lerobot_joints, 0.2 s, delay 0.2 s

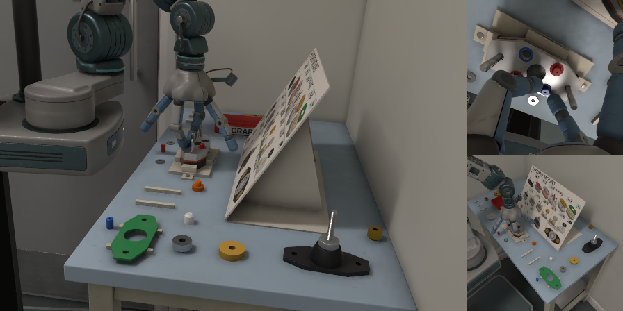R joints -71 104 2 137 0 41 83, 332 18 64, 0 0 -100, -43 -90 0, 16, tips 0 -17 157, 112 0 148, 0 17 157, -111 0 149. Torso joints 596. Base. Camera 378 -987 430, 6 93 -37, 100 -3 7
{"j1.pos": -71.4, "j2.pos": 103.6, "j3.pos": 2.1, "j4.pos": 137.0, "j5.pos": 0.3, "j6.pos": 40.9, "j7.pos": 82.8, "grip.pos": 10, "thumb_x.pos": 0.0, "thumb_y.pos": -17.4, "thumb_z.pos": 156.8, "index_x.pos": 111.6, "index_y.pos": 0.0, "index_z.pos": 147.8, "middle_x.pos": 0.0, "middle_y.pos": 17.5, "middle_z.pos": 157.0, "ring_x.pos": -111.0, "ring_y.pos": 0.0, "ring_z.pos": 148.8, "t1.pos": 595.8, "forward.pos": 0.0, "left.pos": 0.0, "turn_left.pos": 0.0}

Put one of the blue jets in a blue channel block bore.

{"j1.pos": -71.4, "j2.pos": 103.6, "j3.pos": 1.2, "j4.pos": 136.8, "j5.pos": 0.3, "j6.pos": 42.1, "j7.pos": 82.8, "grip.pos": 11, "thumb_x.pos": 0.0, "thumb_y.pos": -18.2, "thumb_z.pos": 157.8, "index_x.pos": 123.8, "index_y.pos": 0.0, "index_z.pos": 138.8, "middle_x.pos": 0.0, "middle_y.pos": 17.8, "middle_z.pos": 157.0, "ring_x.pos": -123.4, "ring_y.pos": 0.0, "ring_z.pos": 138.9, "t1.pos": 595.8, "forward.pos": 0.1, "left.pos": 0.0, "turn_left.pos": 0.0}
